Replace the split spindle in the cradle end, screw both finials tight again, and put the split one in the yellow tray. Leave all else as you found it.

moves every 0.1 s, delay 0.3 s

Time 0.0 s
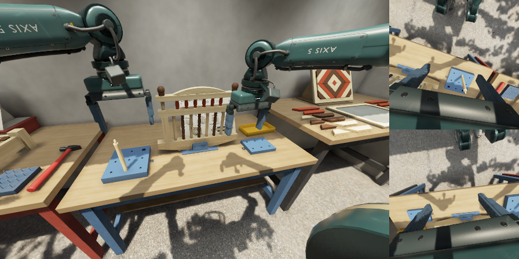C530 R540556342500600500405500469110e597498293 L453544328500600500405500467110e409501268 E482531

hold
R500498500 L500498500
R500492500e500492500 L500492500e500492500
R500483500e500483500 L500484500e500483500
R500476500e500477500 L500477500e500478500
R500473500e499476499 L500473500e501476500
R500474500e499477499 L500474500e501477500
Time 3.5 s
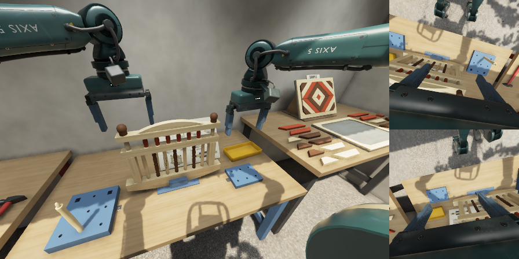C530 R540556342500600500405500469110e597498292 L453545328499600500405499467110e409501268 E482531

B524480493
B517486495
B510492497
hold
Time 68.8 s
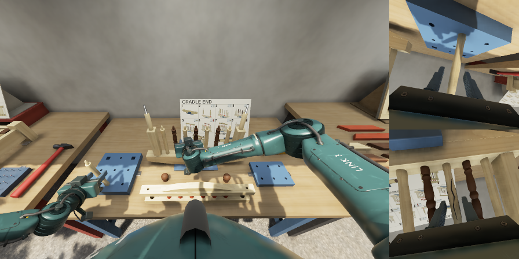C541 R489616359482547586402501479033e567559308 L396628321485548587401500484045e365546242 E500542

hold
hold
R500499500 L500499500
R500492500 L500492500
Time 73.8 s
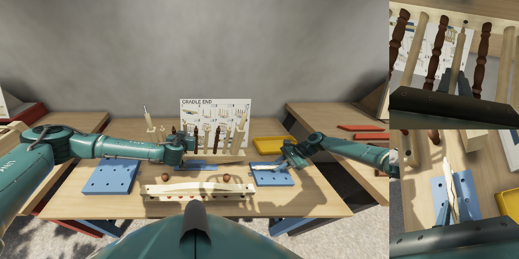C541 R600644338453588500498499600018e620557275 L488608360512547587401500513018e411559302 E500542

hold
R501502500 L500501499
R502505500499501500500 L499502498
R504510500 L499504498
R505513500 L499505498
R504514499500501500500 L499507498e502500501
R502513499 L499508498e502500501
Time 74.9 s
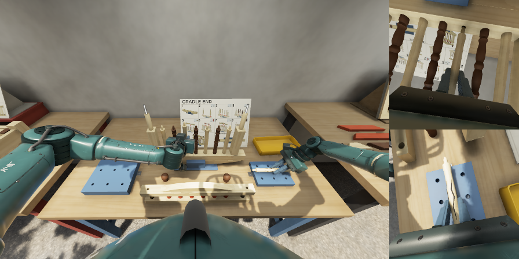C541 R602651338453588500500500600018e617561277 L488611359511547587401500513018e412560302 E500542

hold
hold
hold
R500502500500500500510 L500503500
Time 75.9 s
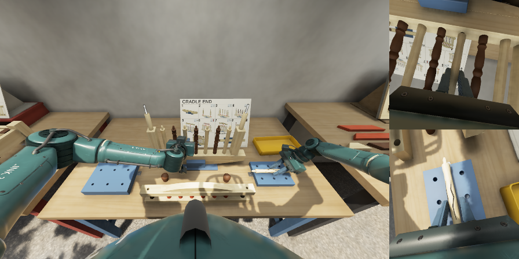C541 R602653338454589500500500600028e617562277 L488615359512547587401500513018e412562301 E500542

R500501500500500500514 L500503500499500500516
hold
hold
hold
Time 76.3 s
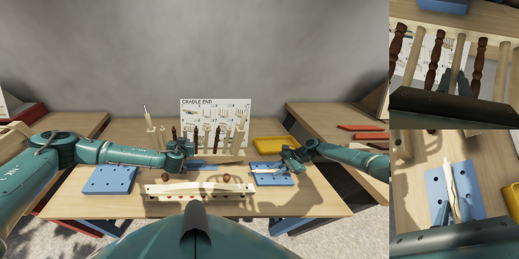C541 R602653338453589500500500600024e617562277 L488616359511547588401500513018e413563301 E500542

hold
hold
hold
R500496499 L499496496
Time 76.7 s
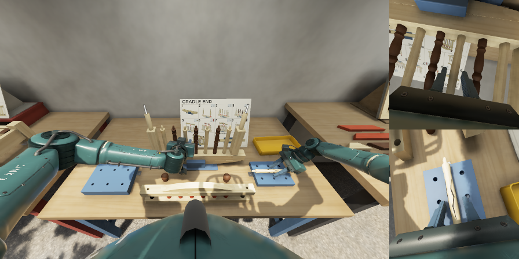C541 R603653338453589500500500600040e617562277 L488617359511547587401500513034e413563301 E500542

R499490499 L498492490
R496480499 L497487481
R490474497500500502524e510482492 L495483474498499500500e492492499
R477475494500499505500 L488483471490495499500e488487498
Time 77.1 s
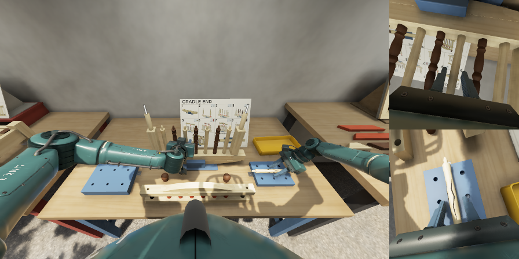C541 R602652338453588500500500600040e618561276 L488616358512548587401500513034e411563300 E500542

R465480490500499508500 L480487470480491497500e482486495
R463487482500499510500 L471493469469487495500e475500486
R468491475500499511500 L464496467460483493500e473505482
R481499465500499511500 L461499464456481491500e473498482
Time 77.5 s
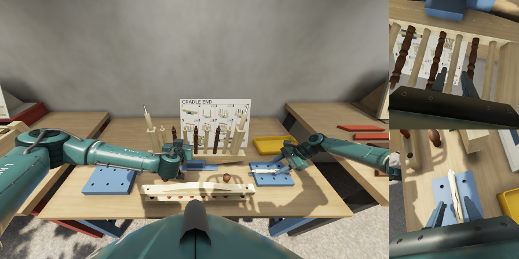C541 R595643336449586500499500600055e622555272 L484609347508556583400502509034e406559299 E500542

R492504456500500511500 L462501463456480488530e472492481
R493508455500501510500 L462508465460477484500
R486509460499500510500 L462516467464474480500
R472509471499500509500 L462523469468472477500
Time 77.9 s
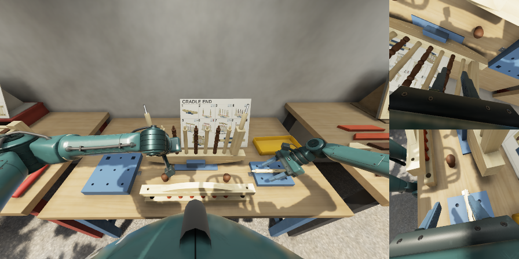C541 R584640324437578499498500600064e628554262 L469607333501591542403511480034e394558291 E500542

R461509482499500508500 L463526471471471476500
R462507490500500507500 L465526473472471476500
R471505494500500505500 L466527475473470476500
R485503498 L474531480478471478500
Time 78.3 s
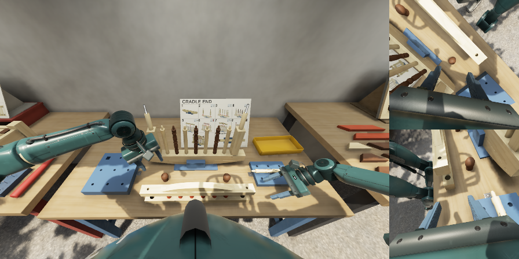C541 R576644310427569499499500600064e629556257 L454614319524597498422517439064e379560273 E500542

R494501499 L483537485482471481500
R499501500 L492543489486472483500
L497545493490473486500
L499538496494478490500e501510491
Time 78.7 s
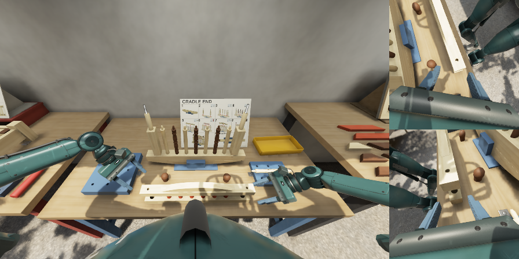C541 R566645308424565499499500600064e628558258 L442627309559579484461510408064e371560257 E500542

L500526498496485494500e502508496
L500513499498492497500
hold
hold
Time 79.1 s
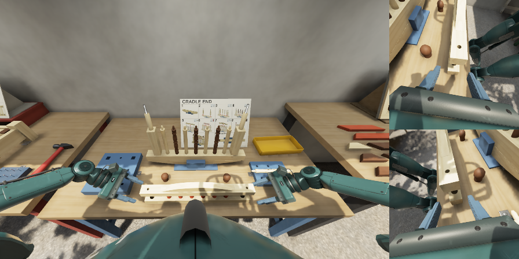C541 R566646307424565499499500600064e628558258 L440643306575566498497501400064e372565252 E500542

hold
hold
hold
hold
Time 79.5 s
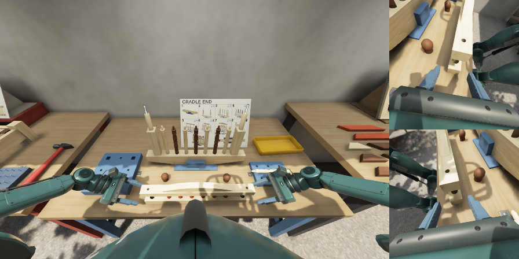C541 R566646307424565499499500600064e628558258 L440646306577564501501500400064e372566252 E500542

R497504501 L504504500
R492509501500500500488 L509508499500500500488
R485515502500501500500 L516515499
R481519502 L521518499
R479520501 L523519499
R481517501 L520517500
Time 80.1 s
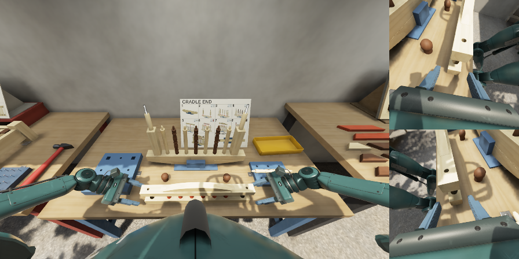C541 R563648308424565499499500600059e627561260 L443648306577564501501500400058e373569253 E500542

R485512500 L515513500
R491507500 L509508500
R497504500 L504504500
R499501500 L501501500
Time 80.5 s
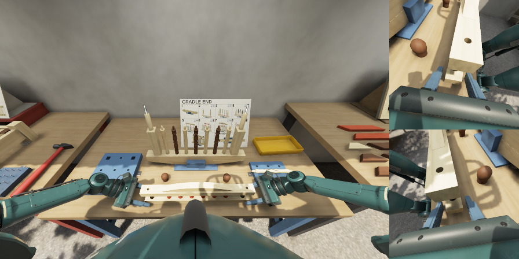C541 R555656308424564500500500600052e623567264 L452655306577564500501500400052e377575256 E500542

hold
R500500500500500500460 L500499500500500500460
R500500500500500500460 L500500500500500500460
R500500500500500500460 L500500500500500500460
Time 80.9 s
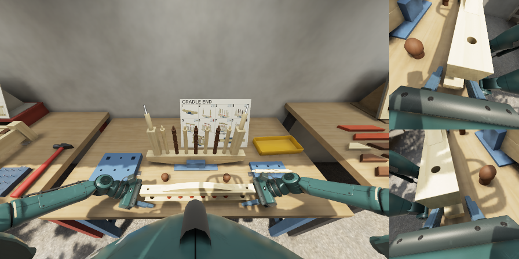C541 R553657308424565500500500600052e622567264 L453657306577564501501500400052e378576256 E500542

R500500500500500500460 L500500500500500500460
R500500500500500500464 L500500500500500500464
hold
R500499500 L500499500
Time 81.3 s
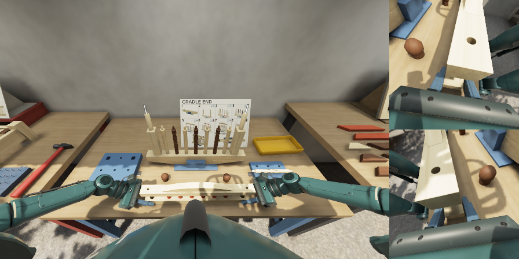C541 R554657308424565500500500600036e622567264 L453657306577564501501500400036e378576256 E500542

R500494500 L500494500
R500488500 L500488500
R500484500 L500483500
R500484500 L500484500
R500489500 L500488500
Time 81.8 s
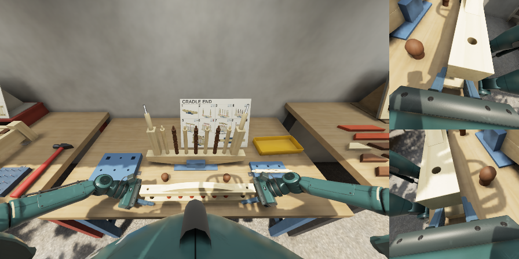C541 R553655308424565500500500600036e623566264 L453655306576565501501500400036e377574256 E500542

R500494500
R501497500 L500498500
L500499500
hold
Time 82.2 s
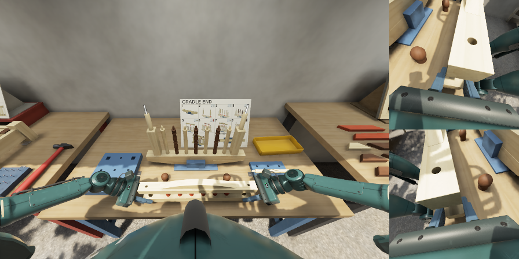C541 R553651308424565500500500600036e625563263 L453650306576565501501500400036e375572255 E500542

hold
R500494500 L500493500
R500486500 L500486500
R501472501 L500472501500501500500
R501461502 L499461502
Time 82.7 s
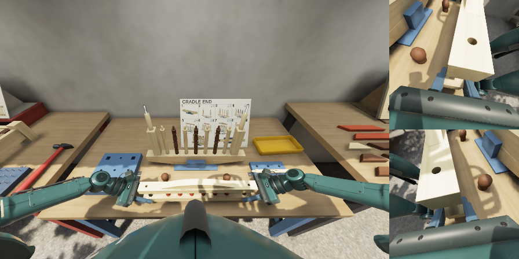C541 R553650308424565500500500600036e625563262 L453649306576565501501500400036e375571255 E500542

R501451504 L499451504
R501447505500499501500 L499448505
R502445506 L499445506
R502443505 L499443506
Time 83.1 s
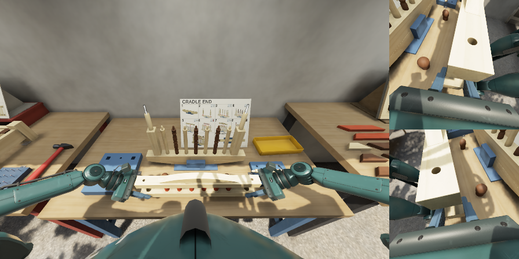C541 R553635309424565500500500600036e629555258 L453634307576565501501500400036e371564254 E500542

R502444505500499501500 L499444505500502499500
R502444505 L498444506
R502444506 L498444507
R502445508500498501500 L498445509e498486502
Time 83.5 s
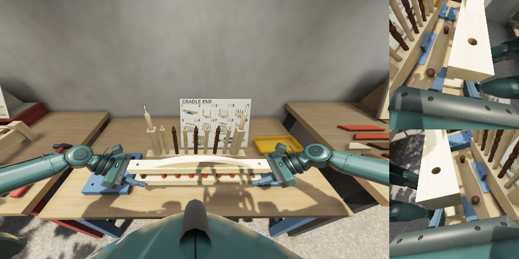C541 R553612312424565500501500600036e632547253 L454611309576565501501500400036e368555251 E500542

R502447515 L497447515e501491509
R501450523e496490516 L497449523e504497517
R501453530 L496453530e508501525
R500455535 L495455535e511500531
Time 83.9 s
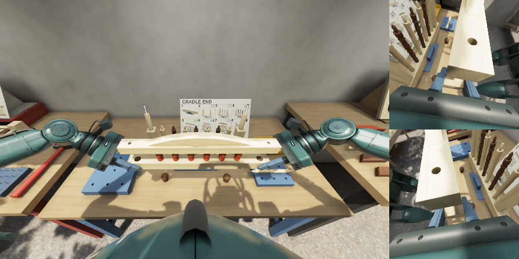C541 R553589316423564501501500600036e632543251 L453589314576565501501500400036e368549253 E500542

R500456537 L495456537e514498535
R500457536 L496456536e515496534
R501461532 L496461532500502498500e516495532
R501468526501499500500 L496468527e514493526
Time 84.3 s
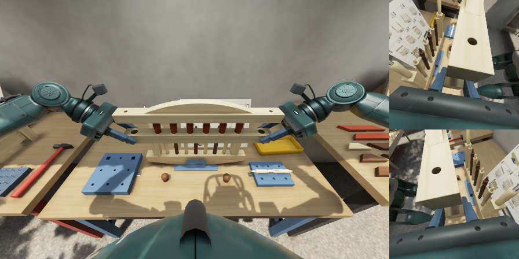C541 R552570329423564500500500600036e629539263 L453570327576565500501500400036e372549264 E500542

R501478518 L496478518e510496517
R502489509 L497488509
R502495503
hold
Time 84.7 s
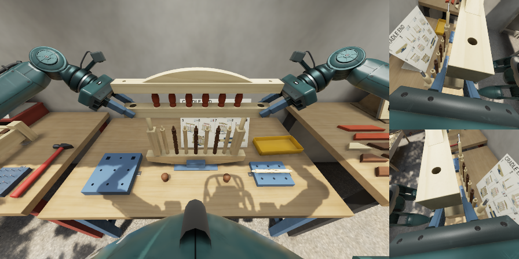C541 R551557340423564500501500600036e624535272 L452557338576565500500500400036e377546275 E500542

L498498500
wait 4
R502499507 L498498507
R502500516 L498499515
R502501528 L498500527
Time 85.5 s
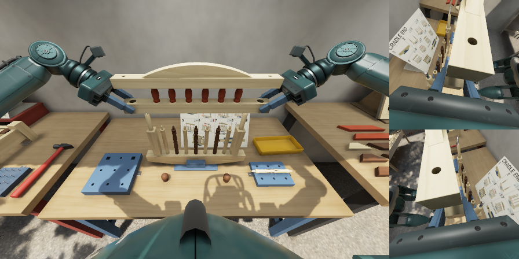C541 R551557341423564500500500600036e623535273 L452557339576565500501500400036e378546276 E500542

R502502536 L499501535
R502505535 L499505534
R501511528 L499511528
R501518516 L499519516
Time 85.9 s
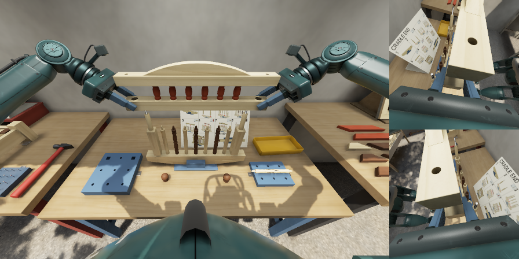C541 R551557349423564500500500600036e618535281 L452557347576565500501500400036e384546283 E500542

R501523508 L499523507
R501523502 L499523501
R501519501 L499519500
R501515500 L499516499
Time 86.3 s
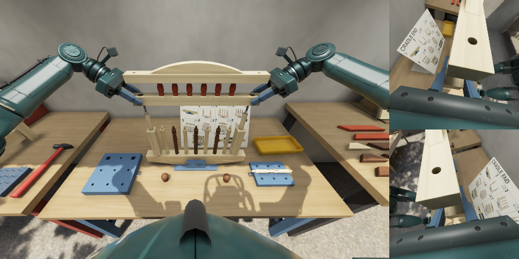C541 R552563359423564500500500600036e613538287 L452563357576565500500500400036e388549288 E500542

R501513500 L499513500
R501510500e500501501 L499510499
R501508500 L499508499e500501500
L499504499e499497500
